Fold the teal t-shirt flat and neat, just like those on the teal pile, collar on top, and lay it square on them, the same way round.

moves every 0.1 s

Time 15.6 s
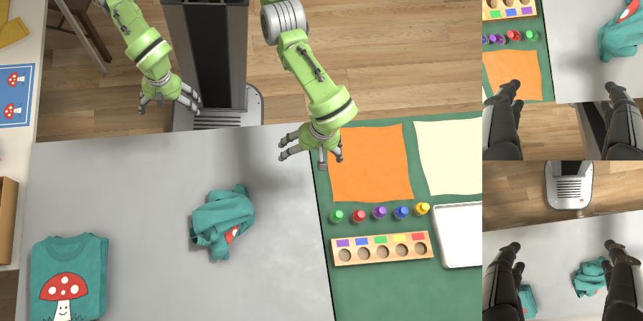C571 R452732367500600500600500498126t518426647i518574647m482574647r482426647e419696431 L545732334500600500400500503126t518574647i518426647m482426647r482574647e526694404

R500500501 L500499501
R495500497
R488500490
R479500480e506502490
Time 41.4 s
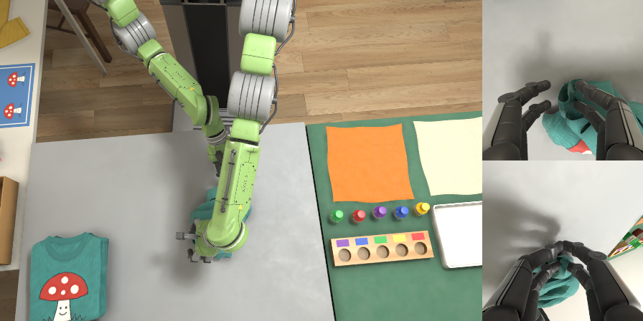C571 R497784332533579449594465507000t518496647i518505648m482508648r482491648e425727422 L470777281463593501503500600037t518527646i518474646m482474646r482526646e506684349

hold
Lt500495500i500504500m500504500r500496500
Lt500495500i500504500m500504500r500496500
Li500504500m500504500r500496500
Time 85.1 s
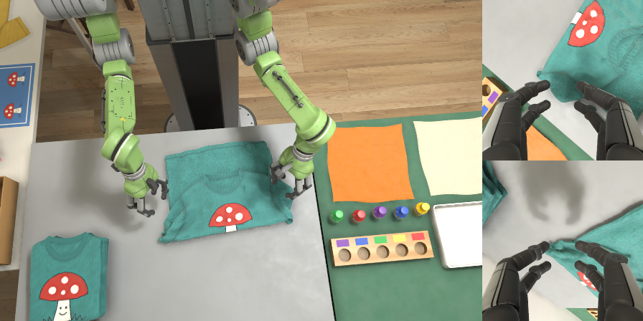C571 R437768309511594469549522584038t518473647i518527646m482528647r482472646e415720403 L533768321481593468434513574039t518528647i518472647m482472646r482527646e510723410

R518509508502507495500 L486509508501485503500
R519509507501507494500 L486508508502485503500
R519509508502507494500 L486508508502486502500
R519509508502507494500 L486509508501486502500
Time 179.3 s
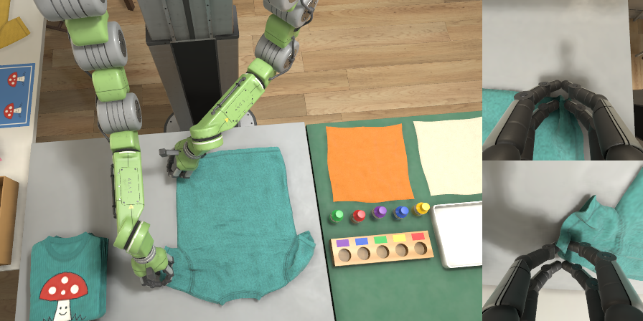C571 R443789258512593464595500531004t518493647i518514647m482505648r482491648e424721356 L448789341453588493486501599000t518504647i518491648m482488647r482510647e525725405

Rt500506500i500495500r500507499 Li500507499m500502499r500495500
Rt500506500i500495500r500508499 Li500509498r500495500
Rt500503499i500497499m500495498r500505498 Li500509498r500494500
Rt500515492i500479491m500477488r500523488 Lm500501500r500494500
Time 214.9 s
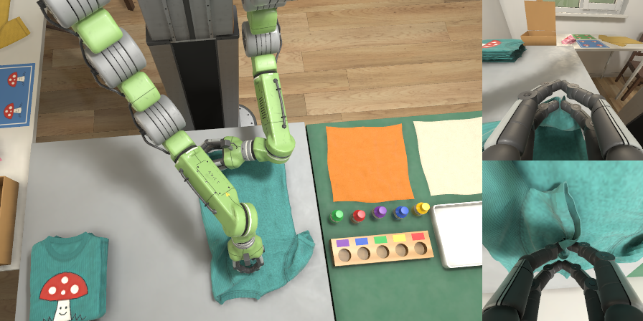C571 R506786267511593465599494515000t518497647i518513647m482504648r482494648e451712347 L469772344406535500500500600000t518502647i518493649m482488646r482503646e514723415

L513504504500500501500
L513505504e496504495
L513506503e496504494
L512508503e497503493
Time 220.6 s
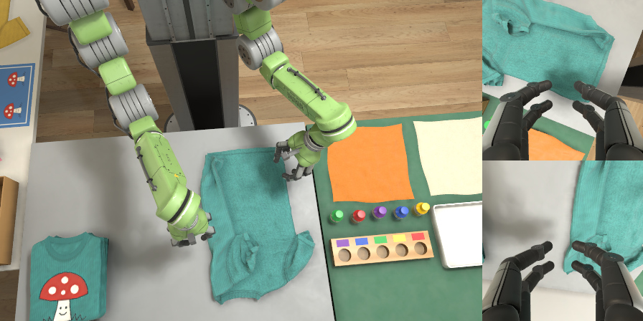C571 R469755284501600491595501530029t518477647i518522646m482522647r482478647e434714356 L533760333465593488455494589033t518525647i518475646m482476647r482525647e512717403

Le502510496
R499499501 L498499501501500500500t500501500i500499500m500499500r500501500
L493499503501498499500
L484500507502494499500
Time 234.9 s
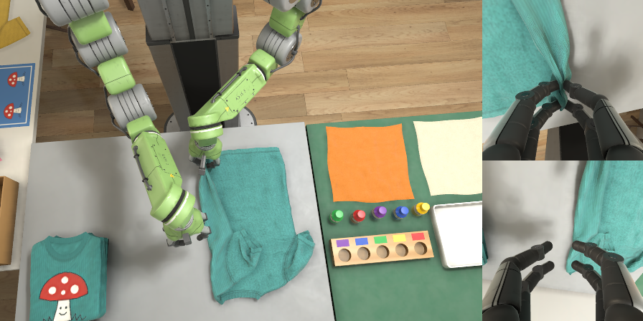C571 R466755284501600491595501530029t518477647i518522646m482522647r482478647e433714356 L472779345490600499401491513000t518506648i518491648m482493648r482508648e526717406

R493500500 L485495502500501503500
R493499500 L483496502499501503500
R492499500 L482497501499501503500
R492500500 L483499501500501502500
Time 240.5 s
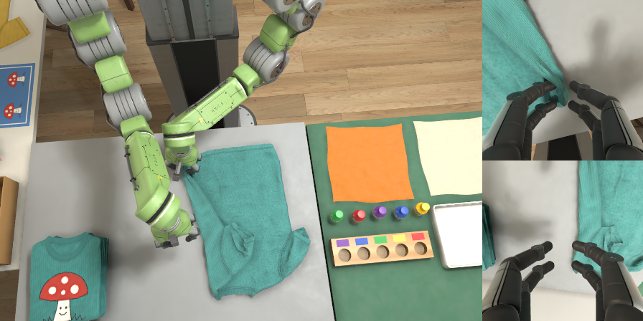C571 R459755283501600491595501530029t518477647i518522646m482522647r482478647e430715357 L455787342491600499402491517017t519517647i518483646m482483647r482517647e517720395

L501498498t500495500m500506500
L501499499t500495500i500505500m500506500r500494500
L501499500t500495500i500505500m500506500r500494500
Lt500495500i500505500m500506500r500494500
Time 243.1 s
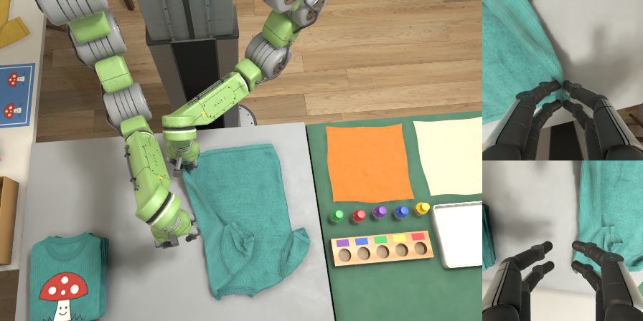C571 R459755283501600491595501530029t518477647i518522646m482522647r482478647e430715357 L457777342491600499402491517000t518507648i518491648m482492649r482508649e518717396

hold
hold
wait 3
L501497502500499501500
L503494504500499503500
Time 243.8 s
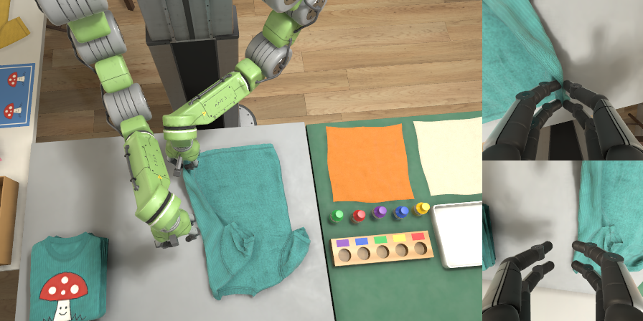C571 R459755283501600491595501530029t518477647i518522646m482522647r482478647e430715357 L457776343491600499402491516000t518507648i518491648m482492649r482508649e519717397

L506493505499499506500
L508494506499498507500
L510497507500497508500
L511500506500497508500
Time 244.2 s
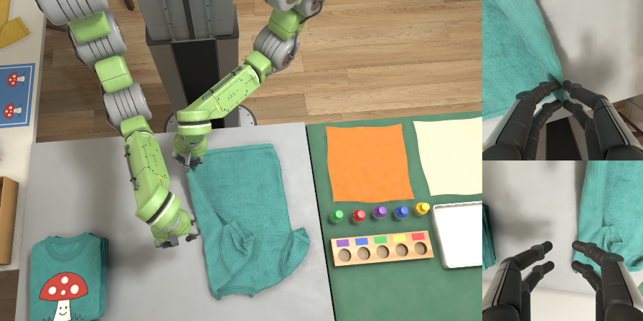C571 R459755283501600491595501530029t518477647i518522646m482522647r482478647e430715358 L461774345480598498403480513000t518507648i518491648m482492649r482508649e524716403

L513502506500497508500
L514503505500497508500
L513504505500497508500
L512504505500497508500
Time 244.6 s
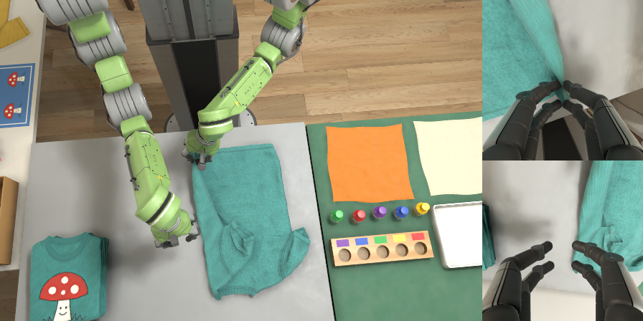C571 R459755283501600491595501530029t518477647i518522646m482522647r482478647e430715357 L466775347468595497405469509000t518507648i518491648m482492649r482508649e528716412

L512505505501496507500
L512506504501496506500
L511507503501496506500
L510508504501496507500
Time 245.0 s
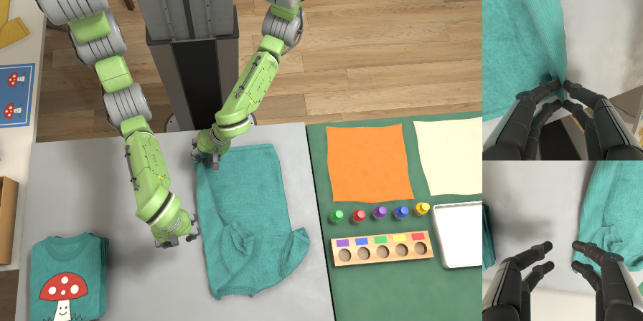C571 R459755283501600491595501530029t518477647i518522646m482522647r482478647e430715357 L471778348459591497409459503000t518507648i518491648m482493649r482508649e529715419

L509509504501496506500
L509510504501496506500
L508510503501496505500m500548461
L507510503501497504500
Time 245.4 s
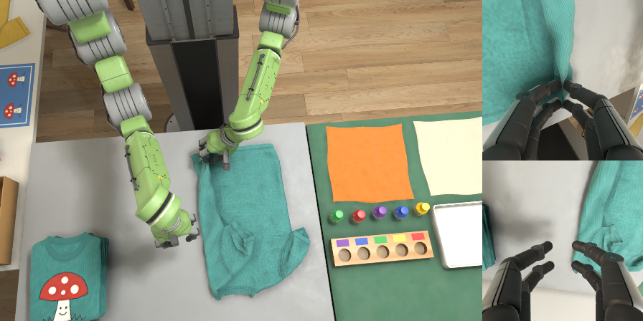C571 R459755283501600491595501530029t518477647i518522646m482522647r482478647e430715357 L474782349452588496413452497000t518507648i518491648m482493649r482508649e526715424

L505511503501497504500
L505511502501497503500
L504509501500498503500
L503508501500499502500
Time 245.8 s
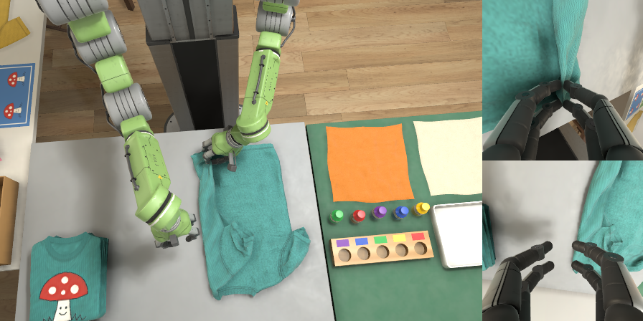C571 R459755283501600491595501530029t518477647i518522646m482522647r482478647e430715357 L476787349448585495415447493000t518507648i518491648m482493649r482508649e523715426

hold
hold
hold
hold
R506502502500501500500 L500500502
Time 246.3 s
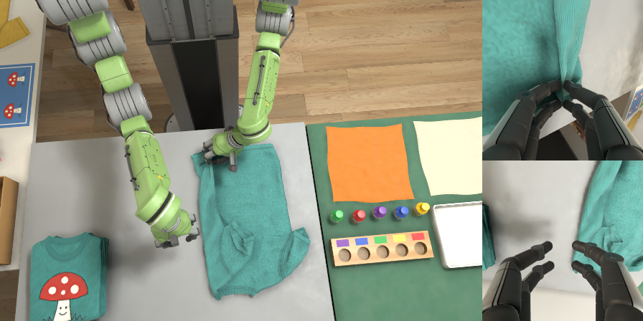C571 R459755283501600491595501530029t518477647i518522646m482522647r482478647e430715357 L477787349448585495415447493000t518507648i518491648m482493649r482508649e523716426

R514505502499502500500
R523508503499503500500 L501500501
R529509504499505499500 L502499501
R532510504499505499500 L502499502
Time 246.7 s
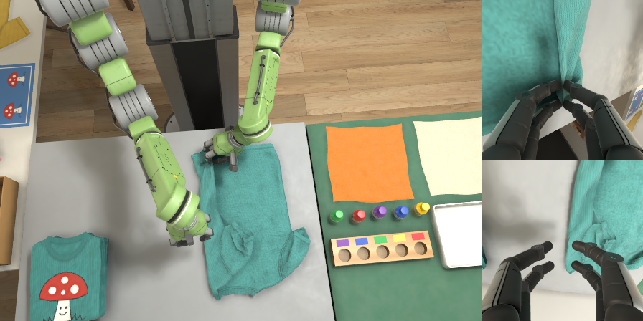C571 R470759284501599490597502524029t518477647i518522646m482522647r482478647e434716357 L477787350448585495415447493000t518507648i518491648m482493649r482508649e523715427

R532511504499505499500 L502500502
R532512505499505499500 L502500501501500500500
R532511505498505499500 L502500501
R532511505498505499500 L502499501
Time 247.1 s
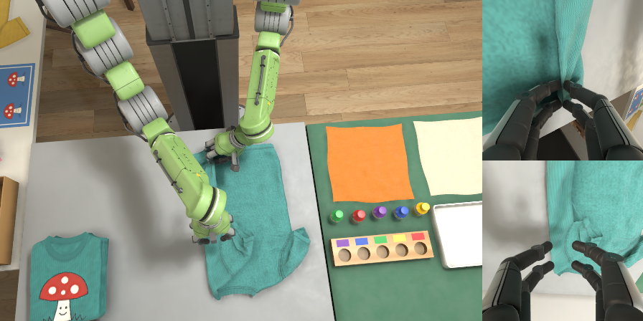C571 R484764286501599488599501517029t518477647i518522646m482522647r482478647e439716355 L478787350448585496415447493000t518507648i518491648m482493649r482508649e522715427

R531511504499505499500 L502499502
R531511504499505499500 L502500502
R531510504498505498500 L501500502
R525508504 L501500502
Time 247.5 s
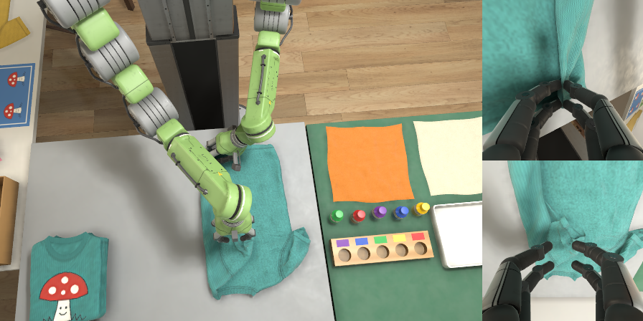C571 R496768287501599487599501510029t518477647i518522646m482522647r482478647e446715354 L479787350448585496415447493000t518507648i518491648m482493649r482508649e521715427

R517505503499502499500
R509502502
hold
hold
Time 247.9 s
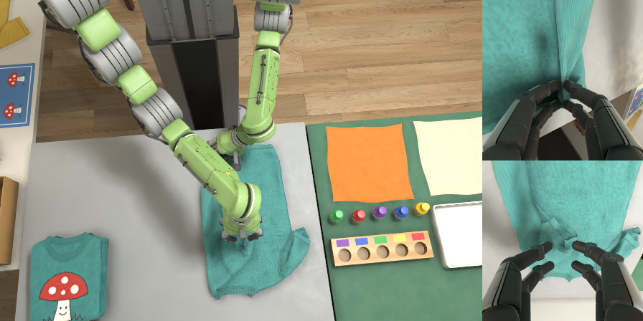C571 R501770287501599486600500508029t518477647i518522646m482522647r482478647e449714353 L479787350447585496415447493000t518507648i518491648m482493649r482508649e521715427

R498500501
hold
hold
L500498501t500468479i500543469m500544466r500455466
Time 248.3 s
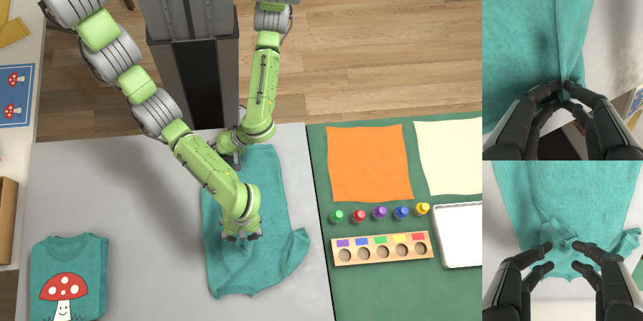C571 R501770287501599486600500508029t518477647i518522646m482522647r482478647e448714353 L479787350448585496415447493000t518507648i518491648m482493649r482508649e521715427

Lt500483489i500525484m500526483r500474483
L499498501t500502496i500501496m500501495r500499495
L499498501t500509498i500492499m500491498r500509498
Lt500510499i500490500m500490499r500510499
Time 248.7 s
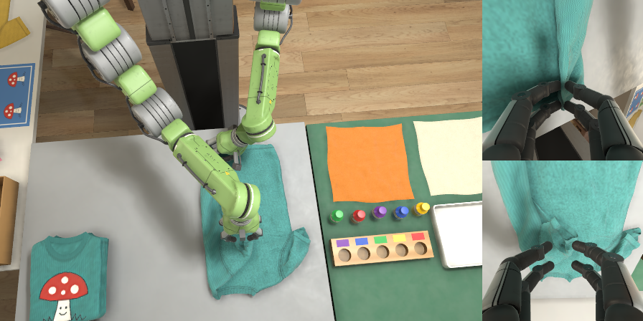C571 R501770287501599486600500508029t518477647i518522646m482522647r482478647e448714353 L479787351448585496415447493008t518513646i518489646m482489646r482511646e521715427

Lt500508501m500490501r500510501
Lt500502501i500496501m500496501r500504501
Lr500500501
Li500501500m500501500r500499500
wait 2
L498499501
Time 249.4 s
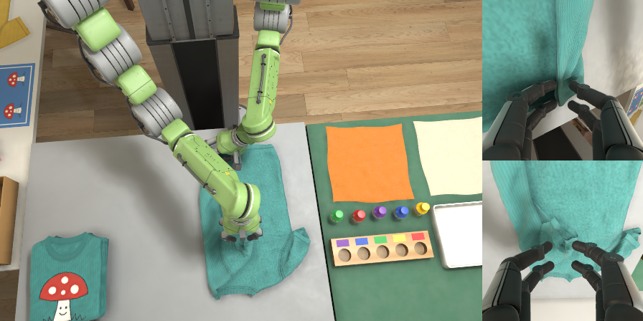C571 R501770287501599486600500508029t518477647i518522646m482522647r482478647e448714353 L479787351447585496415447493017t518517647i518483647m482483647r482517647e521715428

hold
hold
hold
R499498501 L506499501500501498500
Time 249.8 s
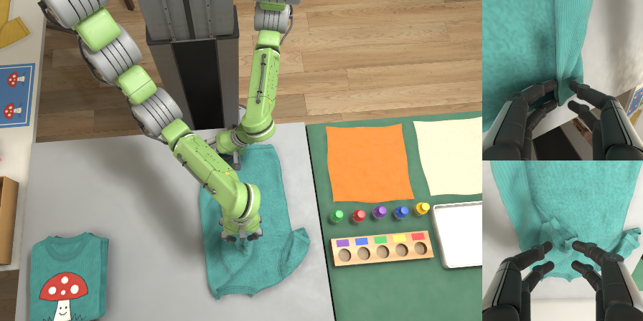C571 R501770287501599486600500508029t518477647i518522646m482522647r482478647e448714353 L479787351448585496415448493017t518517647i518483647m482483647r482517647e521715428

R499497501499498500500 L512499501500501496500
R500496500497496500500 L517497500500500492500
R501495499496495499500 L518495500501499489500
R503493498496495499500 L515490498502499487500e506500497
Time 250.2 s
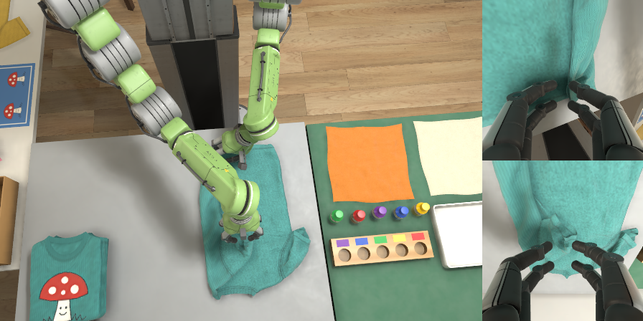C571 R501768286503598482599500514029t518477647i518522646m482522647r482478647e448715354 L487785350458591497409458492017t518517647i518483647m482483647r482517647e520714428

R505493497497494499500 L510484495502499486500e510500493
R505494497497494499500 L509481493502498487500e509500490
R503494498496494499500 L510480491501497488500
R500496500496494499500 L512482490502496492500
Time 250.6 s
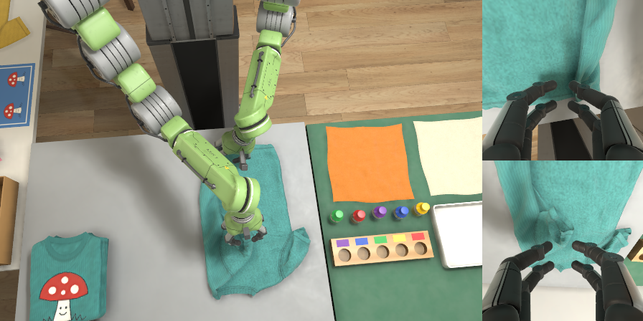C571 R503766285505597478597500523029t518477647i518522646m482522647r482478647e448715355 L492777347475597498404475488017t518517647i518483647m482483647r482517647e523714424

R499495501496495499500 L513483490502495495500
R498496502497496499500 L513487492501496497500
R499498502498497500500 L510490494501497498500
L505495497
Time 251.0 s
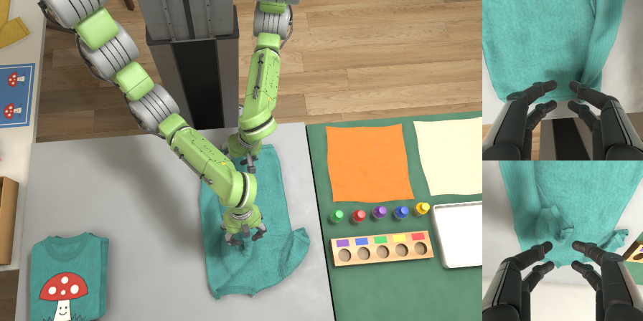C571 R503765285507596474596500528029t518477647i518522646m482522647r482478647e446716357 L497772343479598498404479482017t518517647i518483647m482483647r482517647e521713421

R500499501499499500500
hold
hold
L499499501
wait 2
R499500501
hold
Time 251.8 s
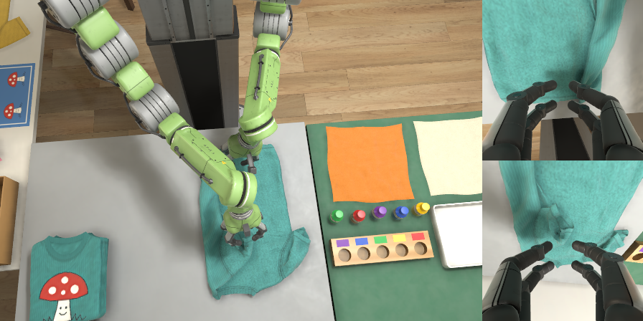C571 R503765285507596474596500528029t518477647i518522646m482522647r482478647e446716357 L498772343479598499404479482017t518517647i518483647m482483647r482517647e520713420

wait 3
B500501500
B500503500
R499499501 B500504500
B500505500
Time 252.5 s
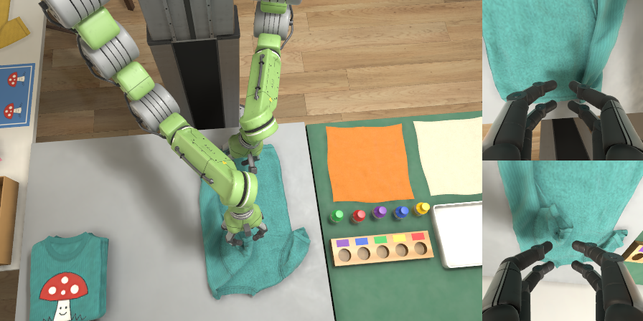C571 R504765285508596474596500528029t518477647i518522646m482522647r482478647e447717357 L498772343479598499404479482017t518517647i518483647m482483647r482517647e521713420

B500506500
B500508500
B500508500
B500509500
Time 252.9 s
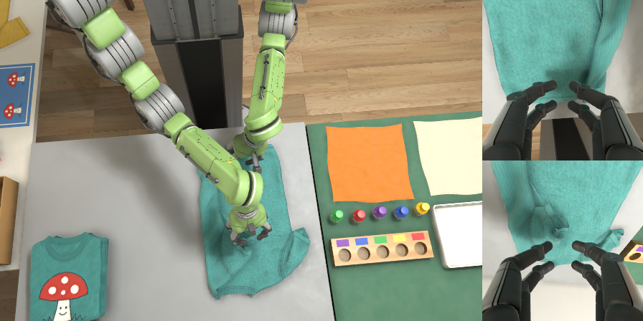C571 R507765286508596474596500528029t518477647i518522646m482522647r482478647e450717358 L501772343479598499404479482017t518517647i518483647m482483647r482517647e524713421

B500509500
B500510500
B500511500
B500511500
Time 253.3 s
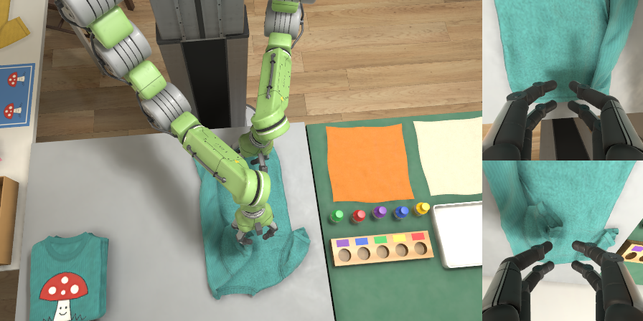C571 R510765286508596474596500528029t518477647i518522646m482522647r482478647e454717358 L505772344479598499404479482017t518517647i518483647m482483647r482517647e529713421

B500511500
B500510500
B500510500
B500510500
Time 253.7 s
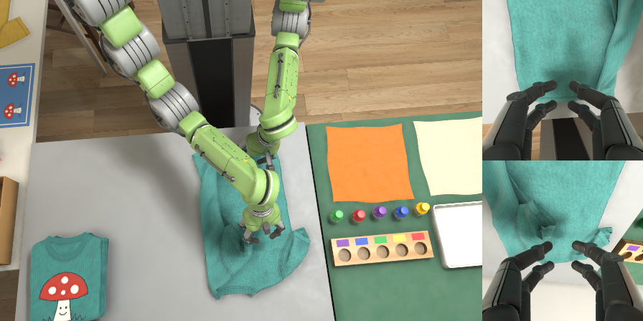C571 R516765286507596474596500528029t518477647i518522646m482522647r482478647e458717358 L510772344479598499404479482017t518517647i518483647m482483647r482517647e533713422

B500509500
B500508500
B500507500
B500507500
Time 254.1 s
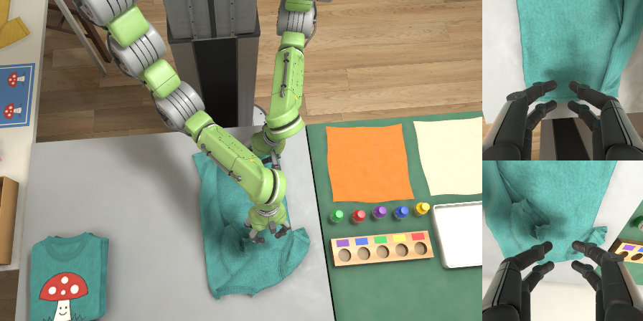C571 R519765287507596474596500528029t518477647i518522646m482522647r482478647e462717359 L513772345479598499404479482017t518517647i518483647m482483647r482517647e537713422

B500506500
B500504500
B500503500
hold
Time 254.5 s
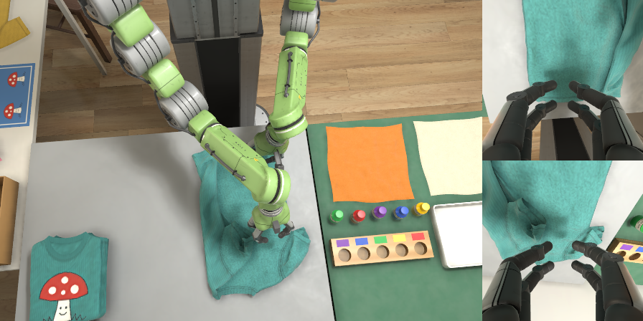C571 R521765287507596474596500528029t518477647i518522646m482522647r482478647e464717359 L516772345479598499404479482017t518517647i518483647m482483647r482517647e539713422

hold
hold
hold
hold
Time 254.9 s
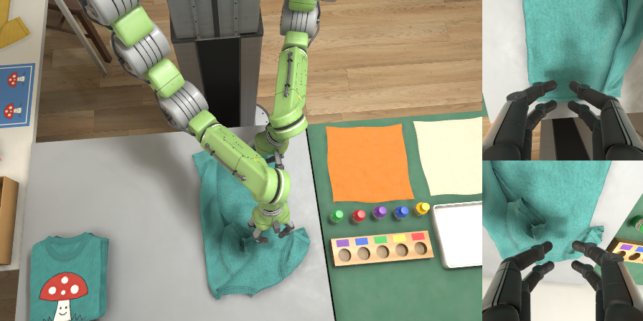C571 R521765287507596474596500528029t518477647i518522646m482522647r482478647e464717359 L516772345479598499404479482017t518517647i518483647m482483647r482517647e539713422

hold
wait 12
R504502499500502499500t500501500i500499500m500498500r500502500 L501502503t500502500i500498500m500498500r500502500
R510506497500505498500t500508498i500489497m500488496r500512496 L504505505500499499500
R517510495500509496500t500502500i500499500m500498500r500502500 L507508508500498498500
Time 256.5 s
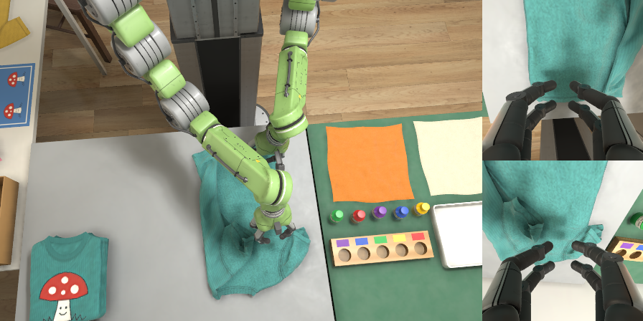C571 R523766286508596474597499525024t518480646i518520646m482519646r482481646e465716358 L517774346480598499404480482020t518518647i518482647m482482647r482518647e539713423

R522513493499511495500t500506499i500492498m500491498r500509498 L508510509500498498500
R524514492499512494500t500498501i500503502m500504502r500496502 L509512510500498498500
R525514492499512494500m500504501 L509512510500498498500
R525514492500512494500 L509512510500498498500
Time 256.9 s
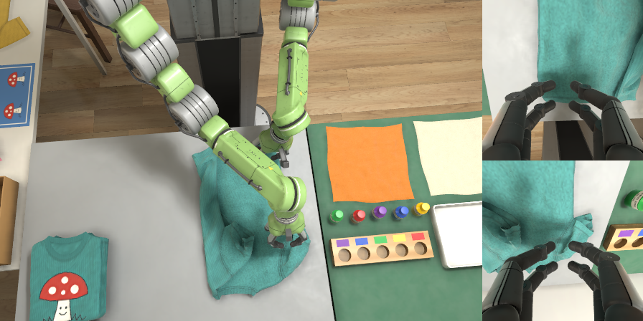C571 R533772282510595471599492508020t518481646i518518646m482517646r482483646e472713354 L521778349482598498404483478021t518519647i518481647m482481647r482518647e538713427

R524514492500512494500 L508512511500498498500
R524514492499512494500 L509512510500497498500
R523513493499512494500 L509511510500497498500
R519511494499510495500 L507509508
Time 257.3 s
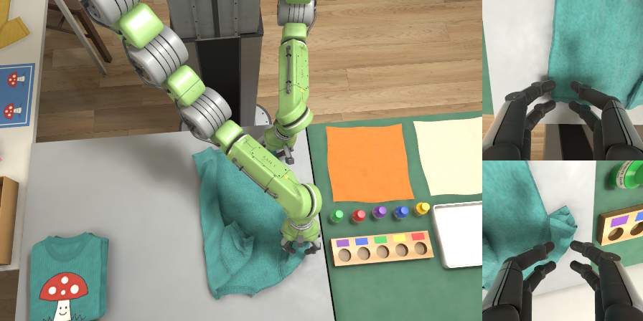C571 R544779279512594469598484491023t518480647i518520647m482520647r482481647e480707349 L525784353485599498404485475021t518519647i518481647m482481647r482519647e536712431

R513507496500507496500 L504506507500499499500
R507503499 L502503504
R502500500
hold
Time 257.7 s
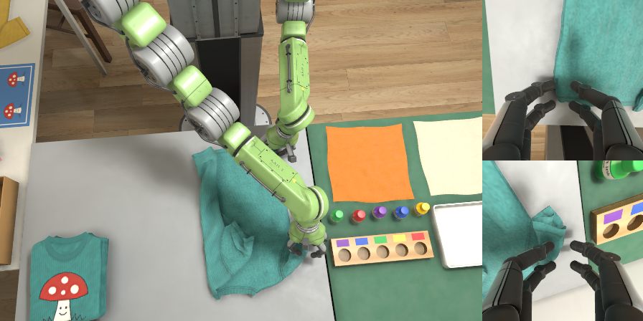C571 R548781277513594469597481485023t518480647i518520647m482520647r482481647e483703347 L527786355486599498405486474021t518519647i518481647m482481647r482519647e536712433

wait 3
R499499500
hold
R499499500
hold
hold
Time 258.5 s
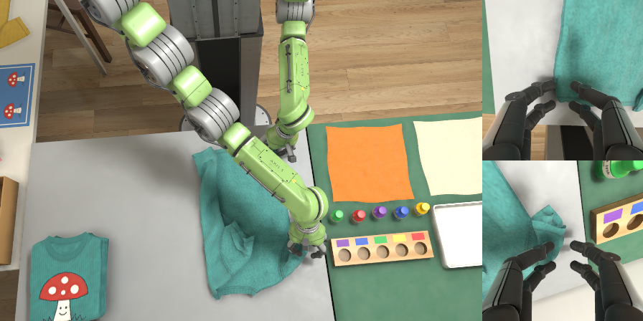C571 R548781277513594469597481485023t518480647i518520647m482520647r482481647e484703346 L527786355486599498405486474021t518519647i518481647m482481647r482519647e536712432

hold
R500500501499499501500 L499501501
R500502501498498502500 L499503500501499499500
R500505500497497503500 L500504500501498499500
R500507500497496504500 L500505501500497500500
